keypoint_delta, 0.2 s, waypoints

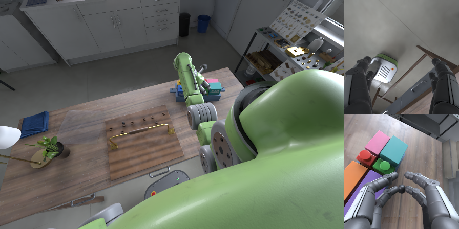R 203 634 549, 60 80 1, 46 -34 -82, 12, tips 18 -14 146, 18 14 147, -18 15 147, -18 -14 147. L -532 660 -337, 0 100 0, -84 0 55, 126, tips 18 74 147, 18 -74 147, -18 -74 147, -18 74 147. Base. Head -30 60. Camera 784, 0 87 50, 100 0 0

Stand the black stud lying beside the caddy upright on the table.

R505518483525482505520480493i500500500m500497499r500503499 L500500500500500500500500500 B500500500
